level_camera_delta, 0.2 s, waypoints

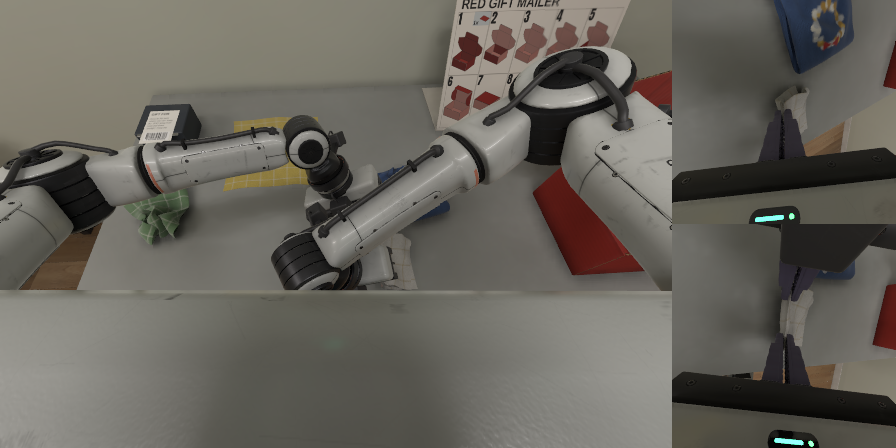R 86 510 160, 46 85 23, 87 -49 5, 4. L 80 510 240, 48 86 -18, 88 -48 5, 3. Base. Head 0 62. Camera 566, 0 88 47, 100 0 0

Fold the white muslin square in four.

R485510500500500500501 L485510500500500494497 B500500500 E496495
